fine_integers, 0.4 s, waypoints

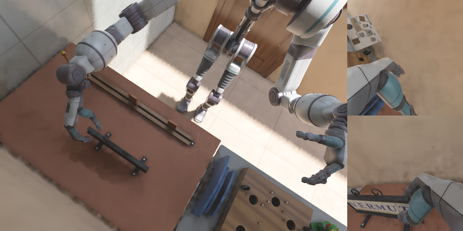R 829 -343 134, 6 69 -72, 99 -11 -3, 44, tips 21 25 153, 30 90 154, 6 90 154. L 582 365 433, 58 -81 -7, -79 -59 16, 119, tips 21 13 152, 30 -130 154, 6 -130 154. Base. Camera 911 -35 977, -38 -5 -92, -48 86 15
82880,-34251,13359,-18839,-16629,-7348,4434,2128,2539,15336,2966,8977,15448,585,9048,15432,58234,36526,43333,17419,-7174,14981,11900,2135,1350,15194,2994,-12956,15361,580,-13007,15449,0,0,0

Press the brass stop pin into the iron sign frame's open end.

81324,-41304,17665,-19365,-16429,-7207,4429,2135,2553,15338,2971,8986,15445,607,8971,15431,58236,36516,43312,17418,-7176,14976,11900,2134,1349,15194,2994,-12955,15362,580,-13005,15449,5,8,-1
